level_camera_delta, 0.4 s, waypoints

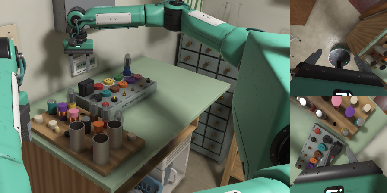R -234 487 1076, 1 100 0, -99 1 -15, 49. L -250 407 460, 0 100 0, 14 0 99, 110. Base. Camera 1572, 3 49 87, 100 -6 0

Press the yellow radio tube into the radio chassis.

R468529455500500500500 L500500500500500500500 B500500500
